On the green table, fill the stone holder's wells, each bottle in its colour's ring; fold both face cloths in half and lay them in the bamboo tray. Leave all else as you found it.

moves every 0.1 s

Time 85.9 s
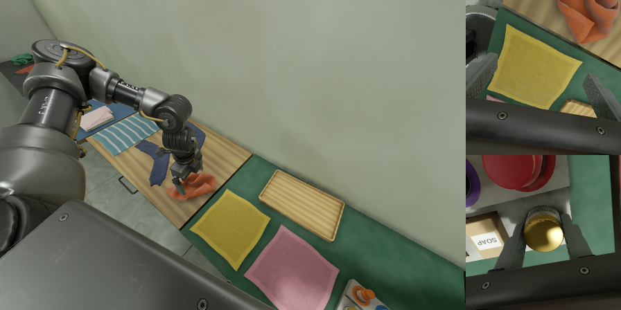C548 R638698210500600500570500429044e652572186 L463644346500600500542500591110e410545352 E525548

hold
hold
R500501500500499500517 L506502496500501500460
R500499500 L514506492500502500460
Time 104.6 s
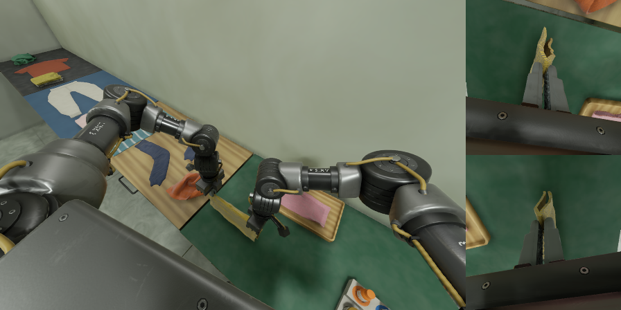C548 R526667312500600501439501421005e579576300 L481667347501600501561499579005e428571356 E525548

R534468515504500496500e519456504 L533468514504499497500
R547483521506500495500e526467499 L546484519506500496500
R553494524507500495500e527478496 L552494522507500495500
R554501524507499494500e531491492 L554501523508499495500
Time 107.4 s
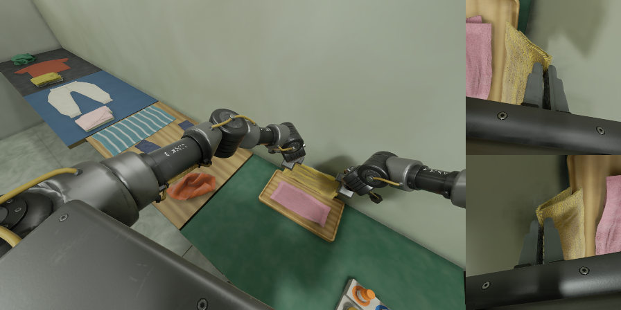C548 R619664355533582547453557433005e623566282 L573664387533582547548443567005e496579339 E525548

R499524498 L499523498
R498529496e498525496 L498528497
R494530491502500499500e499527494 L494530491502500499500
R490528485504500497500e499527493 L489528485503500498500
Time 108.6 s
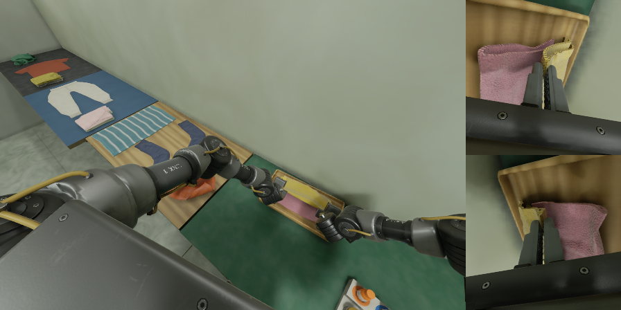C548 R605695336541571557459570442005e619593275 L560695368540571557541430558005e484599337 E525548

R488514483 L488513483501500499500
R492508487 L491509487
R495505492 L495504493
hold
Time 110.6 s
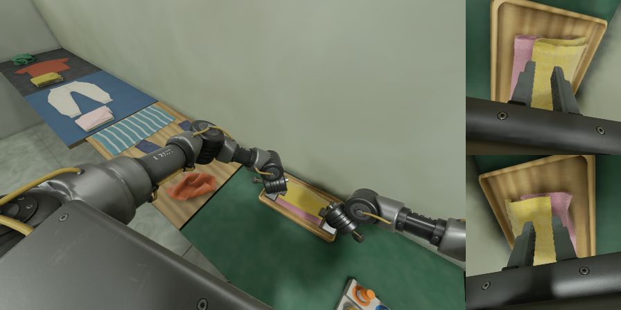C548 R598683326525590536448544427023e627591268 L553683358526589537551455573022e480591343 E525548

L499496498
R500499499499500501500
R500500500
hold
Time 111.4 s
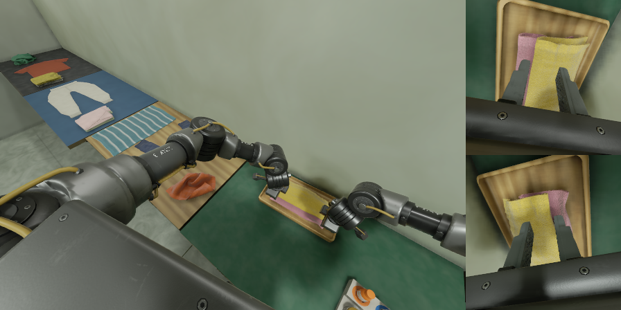C548 R598679325522592532447538425035e628589269 L552679357522592531553462575042e481588344 E525548

R494463491489500507540 L494463491489500508540
R493456490487500509540e505461512 L493456490487500509540
R493457489487500509540e505453513 L493456489487500509537
R495466492489500507529e502458511 L494466491490500508500e511472503
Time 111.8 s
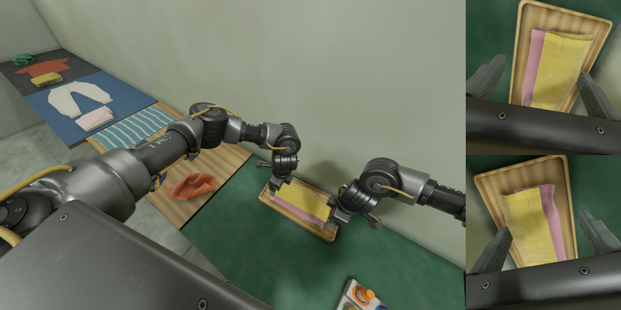C548 R595663321511598516444520420093e630575273 L549663354512598516557480580099e484578347 E525548

R496478494493500505500e501473507 L496478494493500505500e509478501
R498489497496500502500 L498489497496500503500
hold
hold
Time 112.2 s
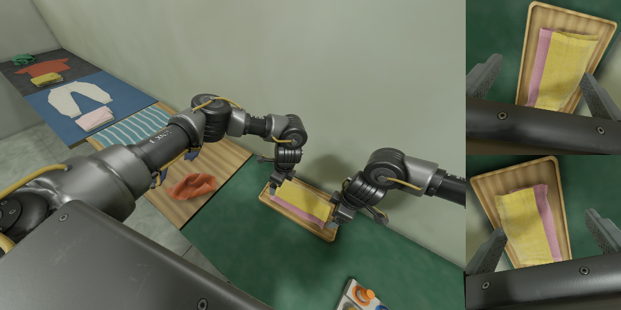C548 R594659320508599511443514419100e630568275 L549659353508599511557486581100e486572347 E525548

hold
E492502
L500500500 E468506
E435512
E404518
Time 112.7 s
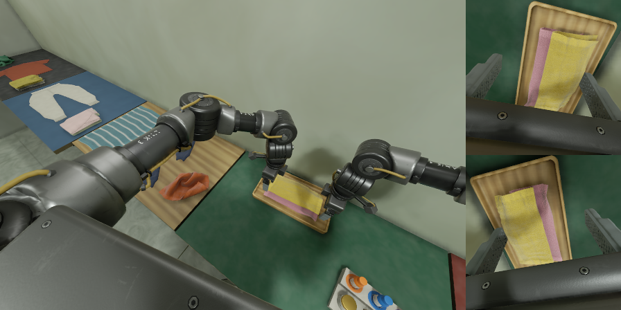C549 R585659329507599512451514414100e625568287 L537659357507599512549486586100e475572345 E519549

E386521
E388521
E410517
E444510
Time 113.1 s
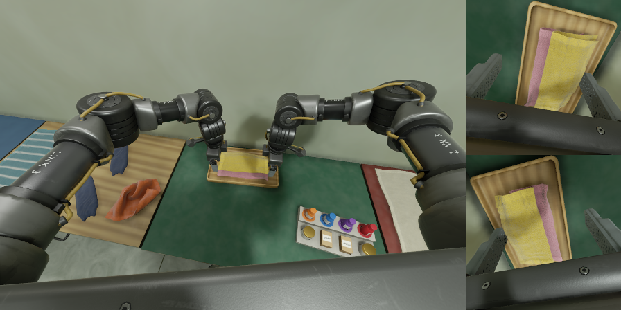C554 R535657357501599514493514401100e589567336 L479657361501599514507486599100e429570324 E493554

hold
hold
hold
hold
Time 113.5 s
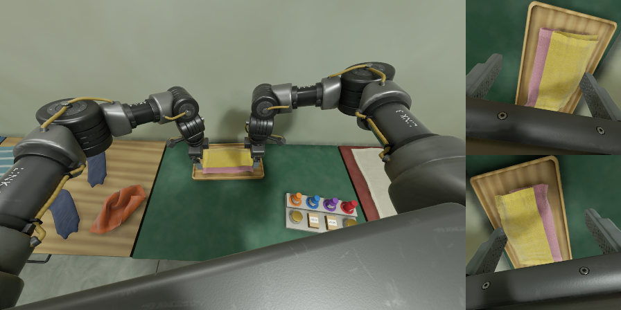C555 R523657360500599514503514401100e579566344 L467657359500599514498486599100e421570317 E488555

hold
hold
hold
hold
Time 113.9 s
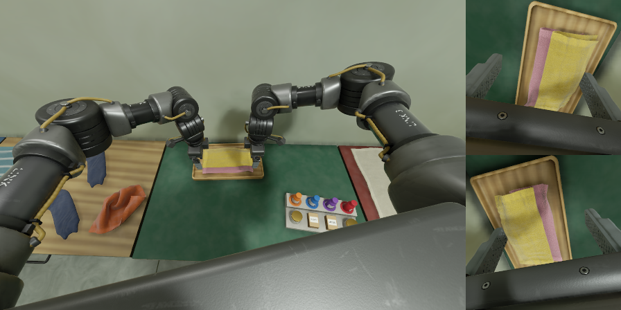C555 R523657360500599514503514401100e579566344 L467657359500599514498486599100e421570316 E488555

hold
hold
hold
hold
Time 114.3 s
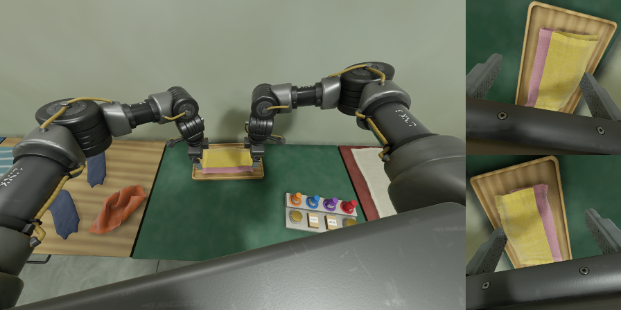C555 R523657360500599514503514401100e579566344 L467657359500599514498486599100e421570316 E488555

done
